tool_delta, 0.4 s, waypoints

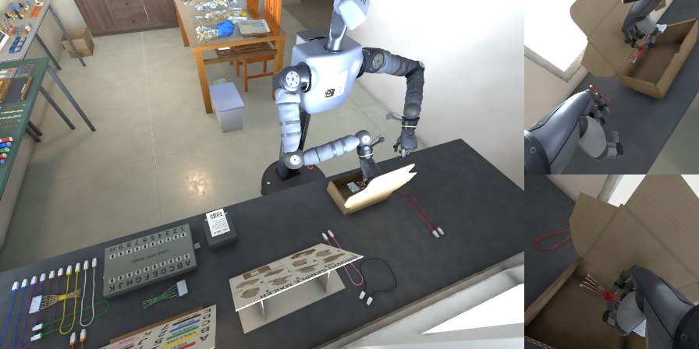R 516 906 641, 4 99 -10, 38 -11 -92, 4, tips 17 32 107, 18 59 108, 6 44 63, -10 43 56, -22 42 51. L 701 890 804, 0 100 -5, 7 5 100, 19, tips 17 -23 107, 17 -71 107, 6 -43 74, -10 -40 66, -21 -39 59. Base. Camera 1012, 2 80 60, 100 -2 0

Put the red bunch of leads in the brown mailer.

R502500570500500500496t500503498i501494497r500500500l500500500 L500500500500500500501t500500500i499500500m500500501r500500500l500500501 B500500500
